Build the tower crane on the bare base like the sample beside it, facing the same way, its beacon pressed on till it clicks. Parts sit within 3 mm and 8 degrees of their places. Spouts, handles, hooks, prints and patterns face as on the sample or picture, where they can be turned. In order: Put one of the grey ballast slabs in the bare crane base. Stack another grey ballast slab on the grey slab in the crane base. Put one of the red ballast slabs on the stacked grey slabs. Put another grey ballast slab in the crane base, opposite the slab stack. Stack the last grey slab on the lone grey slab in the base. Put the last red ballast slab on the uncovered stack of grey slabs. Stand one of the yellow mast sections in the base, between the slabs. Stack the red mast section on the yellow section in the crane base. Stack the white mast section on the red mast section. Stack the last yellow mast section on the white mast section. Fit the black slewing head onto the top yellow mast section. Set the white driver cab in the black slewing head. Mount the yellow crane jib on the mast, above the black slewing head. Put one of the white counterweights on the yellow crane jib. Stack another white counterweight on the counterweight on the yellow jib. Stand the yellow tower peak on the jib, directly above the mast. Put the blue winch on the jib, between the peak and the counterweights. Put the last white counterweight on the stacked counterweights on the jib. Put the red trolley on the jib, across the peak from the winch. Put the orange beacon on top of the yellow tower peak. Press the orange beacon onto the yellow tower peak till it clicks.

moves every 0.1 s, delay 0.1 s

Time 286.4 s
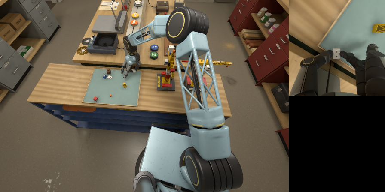C561 R476707429498600498415498447019t500477676i530602674m500519678r470596675e536570358

R504494498500502500500
R509487495500505500500
R518475491500512500500
R526465488500520500500
R529462488500527500500
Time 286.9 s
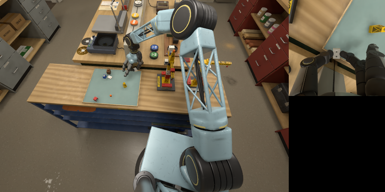C561 R482699426498600499409498459019t500477676i530602674m500519678r470595676e539563354

R527465489500531500500
R524468490500532500500
R523469491500532500500
R524470493499532499500
R523471494499532499500
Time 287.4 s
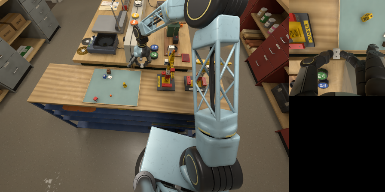C561 R497679420498600501403498523019t500477676i530602674m500519678r470595676e544541339

R522471494500532500500
R523470494500532500500
R523470496500532500500
R523471498499531499500
R523470499499531499500
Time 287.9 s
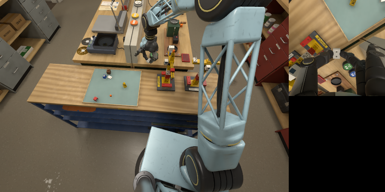C561 R509663418499600502434498575019t500477676i530602674m500519678r470595676e544529326

R523470500500532500500
R523471501500532500500
R524472502500532500500
R524472504500532500500
R525472504500532499500
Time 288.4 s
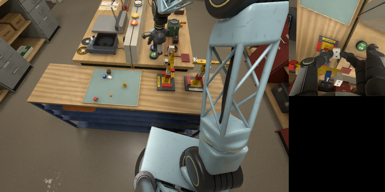C561 R522647419499600503490497599019t500477676i530602674m500519678r470595676e545523317

R526473505500532499500
R527475505500532500500
R529476505500531500500
R531479504500531500500
R532482503500532500500
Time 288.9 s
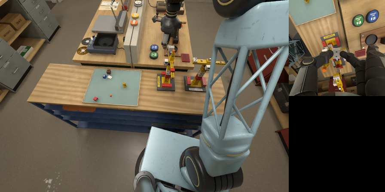C561 R536635421501600502543497590019t500477676i530602674m500519678r470595676e545520313

R534485500500532500500
R536490496500532500500
R537495493499532499500
R536500490499532499500
R537504488500532500500
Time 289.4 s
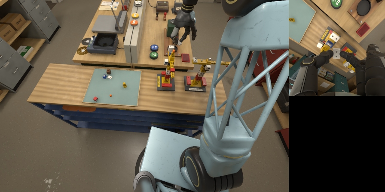C561 R557629419502600500591498542019t500477676i530602674m500519678r470595676e547518310

R542508483501531500500
R546512478500530500500
R544515476500523500500
R540517477500515499500
R530514482500508499500
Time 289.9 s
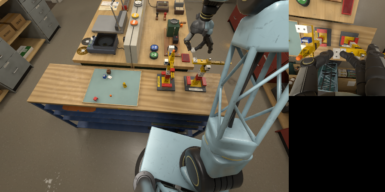C561 R581636407502600500600498495019t500477676i530602674m500519678r470595676e552516307

R517509489500503500500
R507504495
hold
hold
R500500500
R500501500
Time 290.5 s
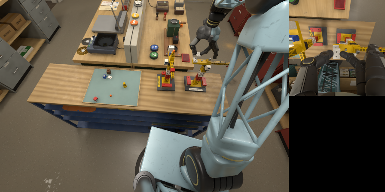C561 R585639404502600500600498493019t500477676i530602674m500519678r470595676e553515306

R498502498502501499500
R497504497504502499500
R498504497
R500506499
R500507501
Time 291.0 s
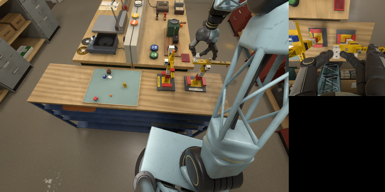C561 R585640404503600504600498491019t500477676i530602674m500519678r470595676e553515304

R499507500
R500508500
R500510500
R500508500
R500505500
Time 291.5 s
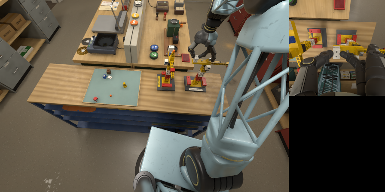C561 R584645404503600504600498491019t500477676i530602674m500519678r470595676e553516306

hold
hold
hold
Rt500505499i500504497m500494498
Rt500502499i500502499m500498499
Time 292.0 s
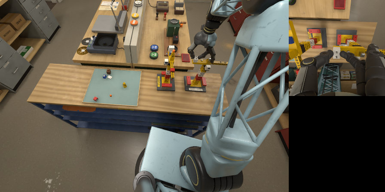C561 R584646404503600504600498491019t500477676i530602674m500519678r470595676e553516307

Rt500499500i500501500m500501500
hold
Rt500499500
Rt500499500i500499500m500501500
Rt500496500i500504498m500504500r500506497
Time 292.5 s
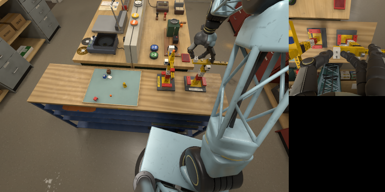C561 R584646404503600504600498491022t500476676i530602674m500521678r470595676e553516307

Rt500493500i500510493m500508500r500513493
Rt500493500i500515490r500520489
Ri500512491r500520488
Rt500498500i500512491r500516489
Ri500509492r500510492
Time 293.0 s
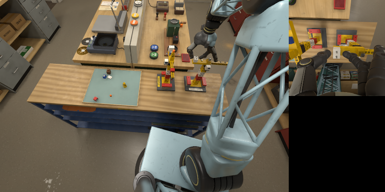C561 R584646404503600504600498491037t500469676i530617663m500529678r470618663e553516307

R500499499i500507494r500506495
R500493499i500503497r500504497
R498486499i500505496
R493481495r500501499
R486480490
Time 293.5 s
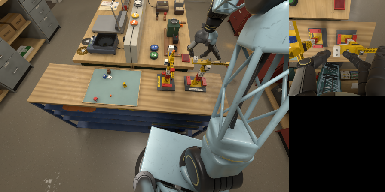C561 R583641403503600504600498491037t500469676i530624658m500529678r470623658e552514303

R472482481i500501499
R459484474t500501500m500499500r500502498
R449488472500500500500
R445494473
R443500476
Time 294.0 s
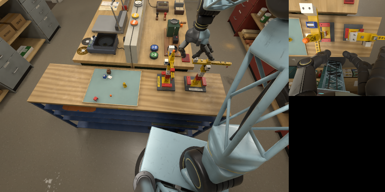C561 R560634390503600504600497491036t500469676i530625657m500528678r470623659e548507286

R441504479r500503497
R440509484498497501500
R440513488497494501500
R440518493496491501500
R441521496495489501500
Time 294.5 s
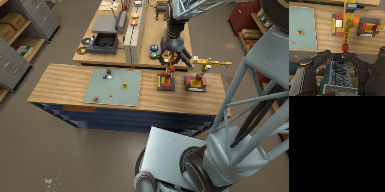C561 R531638382503600502600497497035t500470676i530625657m500528678r470622659e543507283

R442525499494487501500
R444528502494486500500
R445531505494486500500
R447534507494486500500
R450537509494486500500
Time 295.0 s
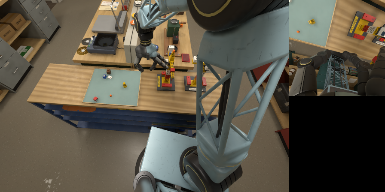C561 R499653382504600491598498522035t500470676i530625657m500528678r470622659e529515298

R452540510494486500500
R454542511494486499500
R456543513495486499500
R458544514496487499500
R461544514496488498500
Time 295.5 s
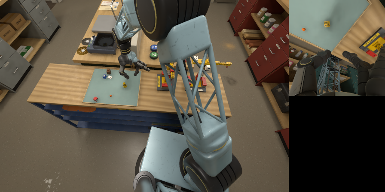C561 R472678389512597481587499550035t500470676i530625657m500528678r470622659e507539322

R465543513497491499500
R470539513499495500500
R480529510500497500500
R488518506
R495508503
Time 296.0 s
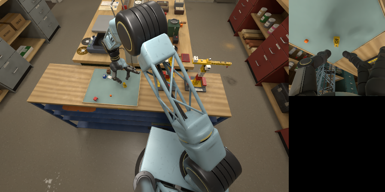C561 R458696394516596478581500558035t500470676i530625657m500528678r470622659e496556332

hold
hold
R502506499501501501500
R503515498
R503523499
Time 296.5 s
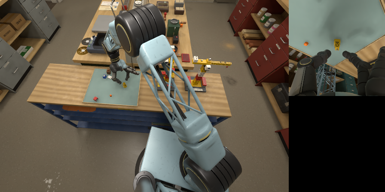C561 R458701394515597479582500558035t500470676i530625657m500528678r470622659e495559334

R501527500501500501500
R500526500
R500521500
R500515500500500500500
R500508500t500502500m500498500r500502498
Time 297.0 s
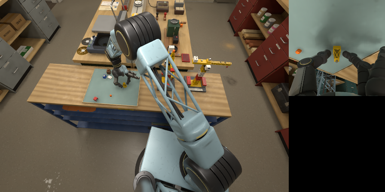C561 R458713394514597479582500558035t500470676i530625657m500528678r470622659e493566337

R500503500t500506500m500495500
Rm500495500
Rt500506500m500495500r500503497
Rt500506500m500494500
Rt500506500m500495500
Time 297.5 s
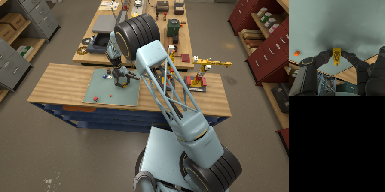C561 R458714395514597480582500558023t500476676i530625657m500523679r470621660e493567337

Rt500503499m500496499
Rt500506497i500496504m500489495r500501499
Rt500510496i500493506m500482493r500497503
Rt500511495i500493506m500482492r500493505
R501499500t500512495i500492506m500482493r500492506
R501494499t500512496i500492506r500492506
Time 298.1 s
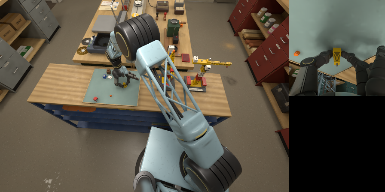C561 R458714394514597480582500558021t500477676i530619662m500521678r470616665e493566337

R502488499i500492506r500492505
R508480498500501500500i500492505r500493505
R515473497500502500500i500492505
R524463496500506500500i500492505r500495503
R531454494500510500500i500492505r500499500
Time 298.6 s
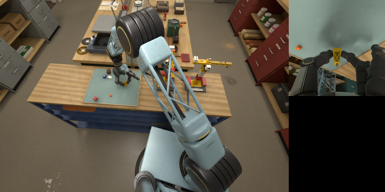C561 R461706394514597480583500556021t500477676i530607670m500521678r470607671e496560335

R535449493499513500500
R537448493499515500500i500496502r500499500
R537449494499516500500r500496502
R538450494499516500500r500494503
R539450493499516500500i500498500r500495503
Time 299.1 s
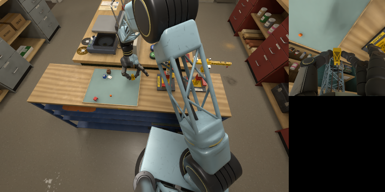C561 R482676390507597477595501531021t500477676i530599675m500521678r470602673e514534322

R540451493499516499500
R541452493499516499500i500497501r500497501
R542454494499516500500i500497501r500499500
R546456495498515500500
R548459495498513500500r500497501
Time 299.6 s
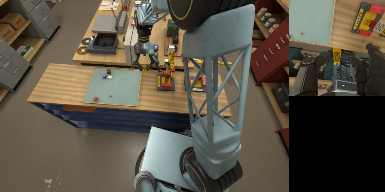C561 R501653387500597476600501504021t500477676i530596675m500521678r470597675e526522310

R551465496499509499500
R555471497499504499500
R559480500499501500500
R562490503
R561497506
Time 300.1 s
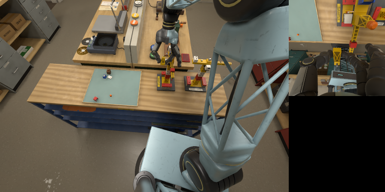C561 R534635385496597475599502490021t500477676i530595676m500521678r470595676e542513300

R561501509
R561504511500500499500
R561504512
R561503512
R561503513
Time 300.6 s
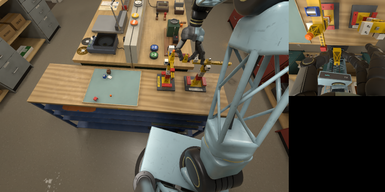C561 R567636390496597475600501490021t500477676i530594676m500521678r470594676e551516308

R561502514
R560502515
R555502513
R547502512
R533502508
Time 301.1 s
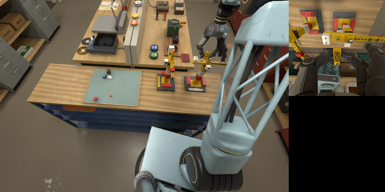C561 R597637397496597475600501490020t500477676i530594676m500521678r470594676e559522317

R520502505
R509501502
hold
hold
hold
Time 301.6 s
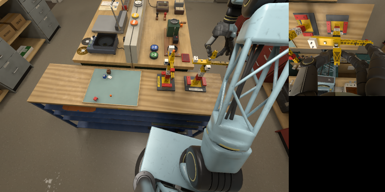C561 R607638400497597475600501490020t500477676i530594676m500521678r470594676e563525321

hold
R500500500
hold
R499500500
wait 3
R500503500
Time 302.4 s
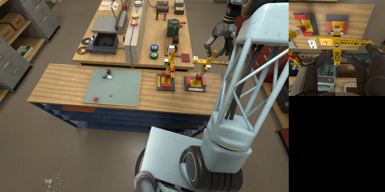C561 R607638400497597475600501490020t500477676i530594676m500521678r470594676e563525321

R499506501499500499500
R498508502
R498509502499500499500
R499507500
R500506500
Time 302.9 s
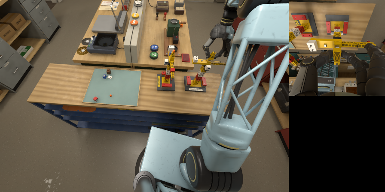C561 R606642400498596473600499490020t500477676i530594676m500521678r470594676e563527323

R500507500
R500508500
R500509500
R500507499
R499505498
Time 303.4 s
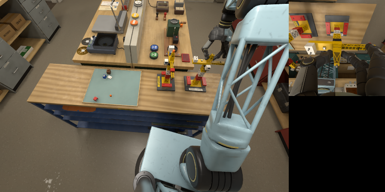C561 R606645401498596474600499490020t500477676i530594676m500521678r470594676e563527324

R499503498
hold
hold
Rt500506498m500491497
Rt500499500m500499500
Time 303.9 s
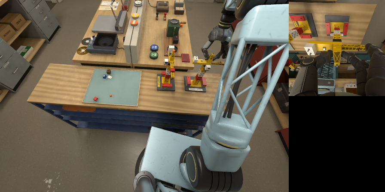C561 R606646401498597474600499490021t500478676i530594676m500521677r470594676e563528325

Rm500501500
Rt500499500
Rt500499500
Rt500498500m500500499
Rt500494500i500502499m500504500r500502499
Rt500492500i500514493m500507500r500515492
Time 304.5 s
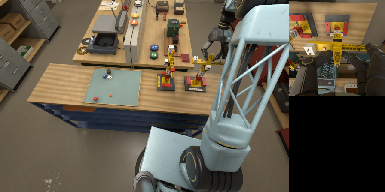C561 R606646400498596474600499490026t500475676i530595676m500524678r470594676e563528325

Ri500520489m500507500r500520489
Rt500496500i500517490m500504500r500522486
Ri500515489m500501500r500516489
Ri500512491r500511491
R501496501
